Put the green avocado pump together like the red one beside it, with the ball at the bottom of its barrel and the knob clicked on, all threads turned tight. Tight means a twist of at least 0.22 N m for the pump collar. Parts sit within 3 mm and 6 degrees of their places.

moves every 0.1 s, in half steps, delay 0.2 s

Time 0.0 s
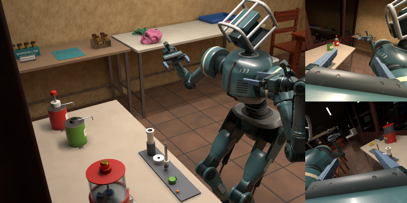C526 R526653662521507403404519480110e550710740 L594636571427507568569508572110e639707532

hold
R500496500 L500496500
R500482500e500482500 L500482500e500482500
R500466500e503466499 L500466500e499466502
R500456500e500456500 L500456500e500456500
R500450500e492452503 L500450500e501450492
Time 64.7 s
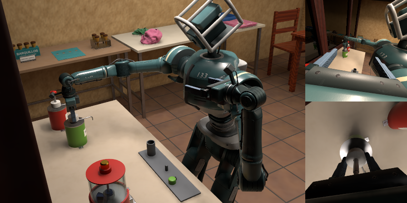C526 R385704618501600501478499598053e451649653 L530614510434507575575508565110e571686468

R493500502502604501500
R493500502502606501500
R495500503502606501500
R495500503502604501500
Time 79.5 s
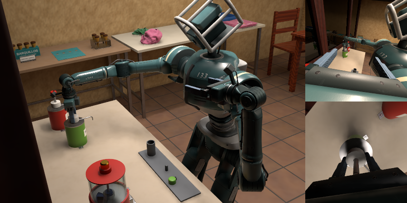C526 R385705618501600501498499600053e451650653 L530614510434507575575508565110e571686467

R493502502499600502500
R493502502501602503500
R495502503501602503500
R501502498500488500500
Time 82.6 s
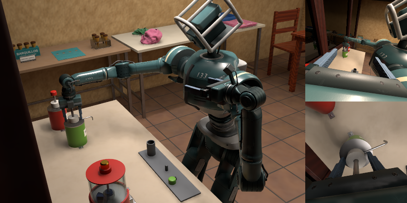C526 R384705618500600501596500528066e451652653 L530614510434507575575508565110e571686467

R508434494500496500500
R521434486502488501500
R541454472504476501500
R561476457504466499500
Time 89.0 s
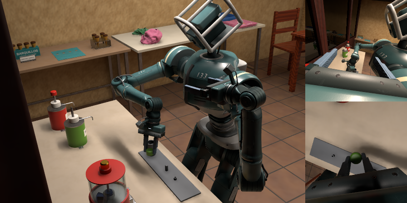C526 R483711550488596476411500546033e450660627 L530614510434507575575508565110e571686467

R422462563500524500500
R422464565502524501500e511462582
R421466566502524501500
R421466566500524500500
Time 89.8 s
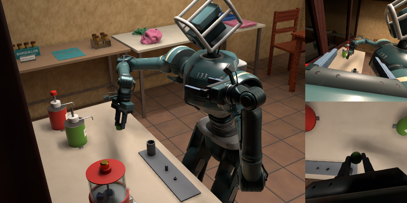C526 R448694579480596482433500574033e455647664 L530614510434507575575508565110e571686467

R415476565502526501500
R416478563500526500500
R416480563500524500500
R414480562499524502500e507486511
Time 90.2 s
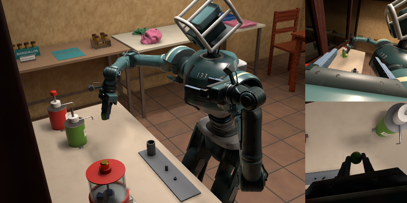C526 R429688593477596487449500586033e460643673 L530614510434507575575508565110e571686467

R413482559499526502500e501486503
R413484559502526501500
R418486557502524501500
R426488551499522502500
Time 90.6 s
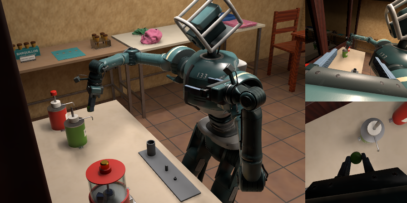C526 R410684607475596491467500594033e462641676 L530614510434507575575508565110e571685467

R443490538499516502500
R463494523502510501500
R482498511502506501500
hold
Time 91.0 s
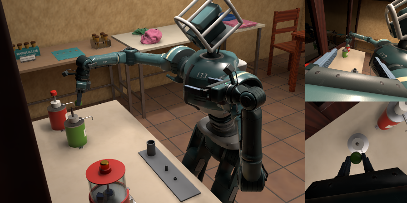C526 R393681618474596495482500598033e460640674 L530614510434508575575508565110e571686467

R500500500
hold
hold
R492502497499500510500
R485504495496500518500
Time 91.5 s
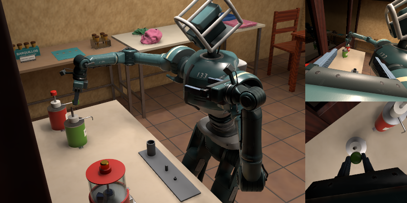C526 R391681620473596497485499599033e459640673 L530614510434507575575508565110e571686467

R482504496495500522500
R482506496497500522500
R484508497497500520500
R486508497498500518500
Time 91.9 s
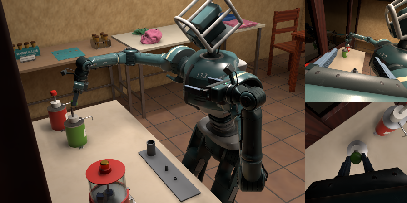C526 R388682619463593495485500599033e461641675 L530614510434507575575508565110e571686467

R492508499
R500510500499500504500
R500508500
R500506500
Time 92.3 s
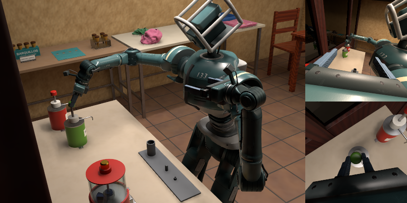C526 R386684618452587493484499599033e463642677 L530614510434507575575508565110e571686467

R498504499
R496504501501500498500
R494504500502500494500
R496502499502500488500
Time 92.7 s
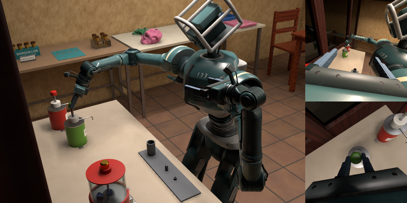C526 R385685618451587493485500599033e463643678 L530614510434507575575508565110e571686467

R498500499503500480500
R500502500504500476500
R501504498504500476500
R501504498503500480500
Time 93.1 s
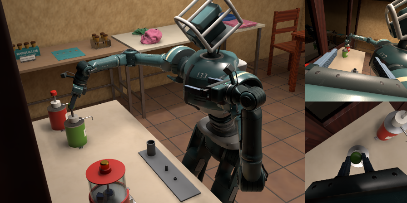C526 R384686618459591494485499599033e460642674 L530614510434507575575508565110e571686467

R500502500502500488500
R500500500
hold
hold
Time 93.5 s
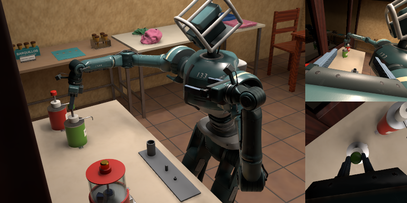C526 R384686618473596496485499599033e457642668 L530614510434507575575508565110e571686467

R500506500
R500512500
R501516503
R501522503
R499526502
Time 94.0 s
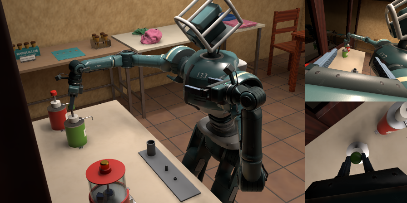C526 R384687618473596496485499599033e457642668 L530614510434507575575508565110e571685467

R499532502
R499536502
R499542504
hold
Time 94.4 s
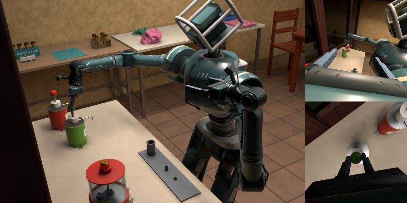C526 R385687618471596496485499599033e457643669 L530614510434507575575508565110e571686468

hold
hold
R501530503
R501520503
R502512501
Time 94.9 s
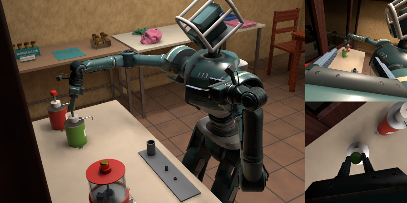C526 R385687618471595496485500599033e457643669 L531615510434507575575508565110e571686468

R502504501502500494515
R502502501
hold
hold
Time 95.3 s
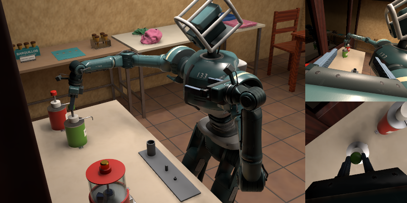C526 R385687618473596496484500599033e457643668 L530614510434507575575508565110e571686467

hold
hold
R504482501
R512462502500500500512
R522448503
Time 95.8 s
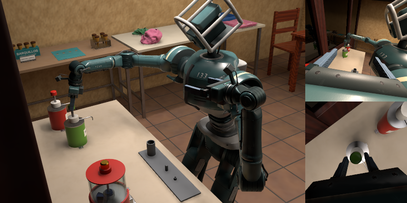C526 R385688618474596497485499599048e457643668 L530614510434507575575508565110e571685467

R530442504
R542436506e513476523
R548434508e517476525
R547440509e516482522
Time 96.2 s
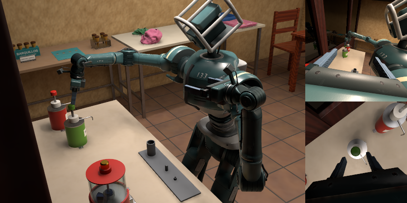C526 R389677619473596497485499599060e458640671 L530614510434507575575508565110e571685467

R540450505e513486517
R530462504
R520476503
R510488501
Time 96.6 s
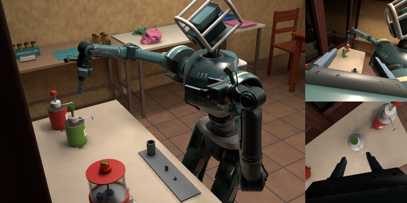C526 R399664620473596497485499599060e461635676 L530614510434507575575508565110e571686468

hold
hold
hold
hold
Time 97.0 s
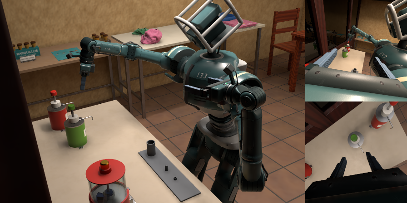C526 R402660621473596497485499599060e462634676 L530614510434507575575508565110e571685467

hold
hold
hold
hold
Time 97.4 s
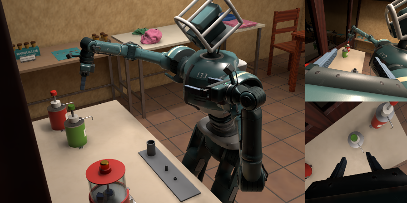C526 R402660621474596497485499599060e462634676 L530614510434507575575508565110e571685467

hold
hold
hold
hold
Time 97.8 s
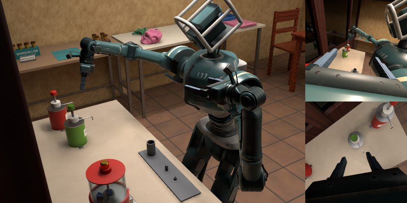C526 R402660621474596497485499599060e462634676 L530614510434507575575508565110e571685467

done
